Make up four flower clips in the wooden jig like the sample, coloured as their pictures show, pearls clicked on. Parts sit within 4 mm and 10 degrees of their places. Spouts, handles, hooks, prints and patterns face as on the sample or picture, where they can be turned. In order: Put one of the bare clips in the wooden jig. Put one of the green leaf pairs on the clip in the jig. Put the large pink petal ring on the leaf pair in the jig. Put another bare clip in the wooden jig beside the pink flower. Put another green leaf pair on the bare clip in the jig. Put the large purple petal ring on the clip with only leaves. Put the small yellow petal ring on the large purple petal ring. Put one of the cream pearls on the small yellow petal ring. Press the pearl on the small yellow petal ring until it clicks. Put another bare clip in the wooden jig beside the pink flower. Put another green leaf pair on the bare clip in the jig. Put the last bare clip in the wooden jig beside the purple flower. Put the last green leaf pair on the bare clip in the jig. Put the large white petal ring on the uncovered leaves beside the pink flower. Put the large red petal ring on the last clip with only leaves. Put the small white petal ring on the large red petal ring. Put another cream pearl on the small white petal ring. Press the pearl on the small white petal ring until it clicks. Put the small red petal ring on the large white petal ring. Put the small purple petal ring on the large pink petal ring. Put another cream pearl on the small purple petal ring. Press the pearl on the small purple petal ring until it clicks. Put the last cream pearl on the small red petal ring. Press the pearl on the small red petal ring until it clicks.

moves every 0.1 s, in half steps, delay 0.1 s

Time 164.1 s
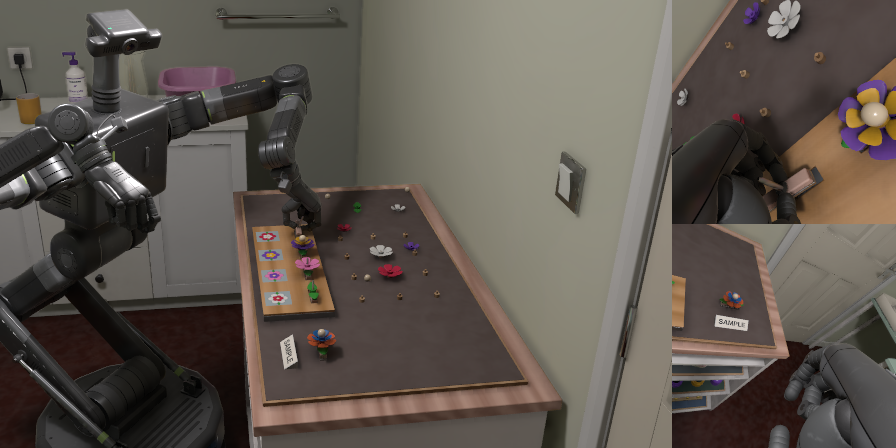C526 R411664563500600500589500455014t517527606i518567608m506543574r490540566l479539560e322651551 L481719679472595513405474484003t518466606i519442608m507455563r490457556l478458550e475645746

L500504502
L502502501498500499500
L502500501500500490500
L499500502503502479500
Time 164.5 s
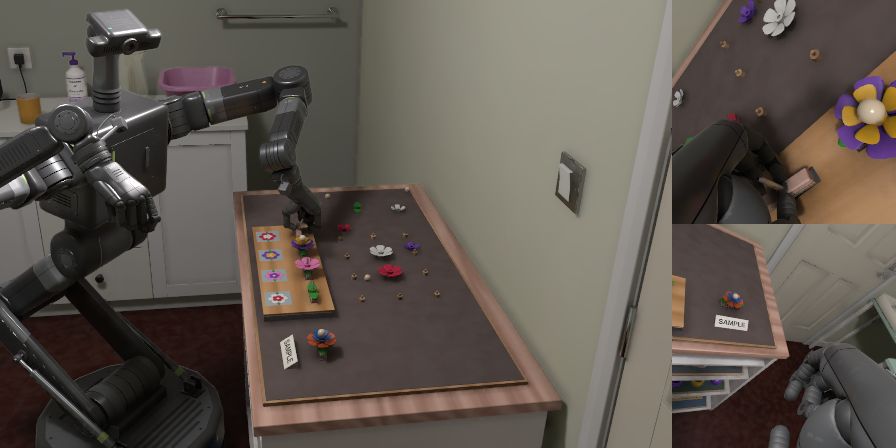C526 R411664563500600500589500455014t517527606i518567608m506543574r490540566l479539560e322651551 L481720679473595512405475484003t518466606i519442608m507455563r490457556l478458550e475646746

L496500499506506472500
L494500499505506468500
L496500499502504473500
L496500499500502482500
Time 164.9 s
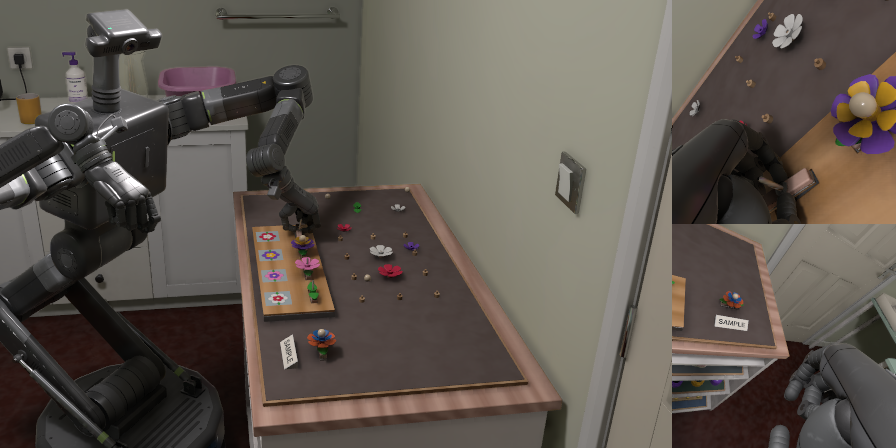C526 R411664563500600500589500455014t517527606i518567608m506543574r490540566l479539560e322651551 L482721679492598516401494486003t518466606i519442608m507455563r490457556l478458550e475645741

L498502499491502490500
L499504502484502494500
L499506506479500497500
L498506507477500497500
